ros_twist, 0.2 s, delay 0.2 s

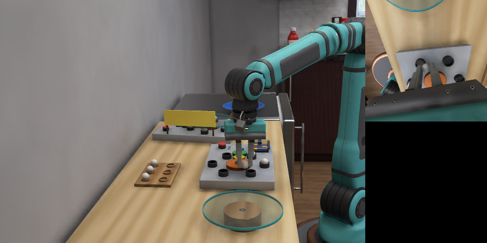R 351 402 932, 1 0 -100, 96 27 1, 19. Camera 142 1534 1392, 31 -91 -28, -95 -31 -6

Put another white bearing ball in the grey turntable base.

twist: {linear: {x: 0.002, y: -0.001, z: -0.003}, angular: {x: 0.00, y: 0.00, z: 0.00}}
gripper: {position: 0.000}
